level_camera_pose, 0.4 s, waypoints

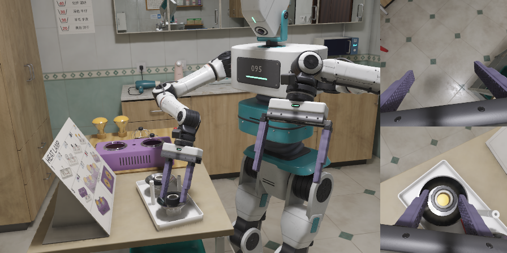R -77 562 1036, -23 88 -41, -88 -1 48, 63. L 204 356 754, -27 86 -43, -85 0 53, 128. Base. Camera 625, -1 30 95, 100 4 0
R481640509477588459412499548063 L551589438473586457415500553128 B500500500

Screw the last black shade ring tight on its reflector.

R481640509498600498412499548063
